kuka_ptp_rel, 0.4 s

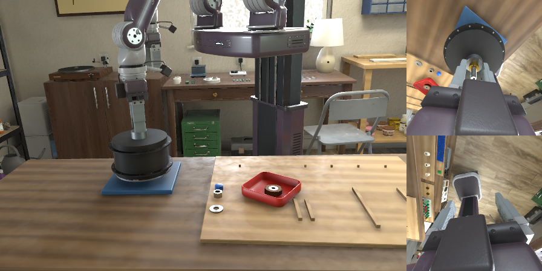R joints -9 10 32 124 0 14 9, 317 -149 247, 0 0 -100, 0 -100 0, 94. L joints 8 41 38 69 0 32 -16, 498 247 156, 0 0 -100, -14 -99 0, 36. Torso joints 870. Base. Camera 726 1093 412, -41 -85 -32, -89 45 -4

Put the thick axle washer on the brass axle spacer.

R: PTP_REL {A1 -0.01, A2 -0.05, A3 0.01, A4 0.06, A5 -0.01, A6 -0.03, A7 0.02}
L: PTP_REL {A1 0.32, A2 -6.77, A3 -1.28, A4 3.75, A5 -0.03, A6 4.28, A7 -0.28}
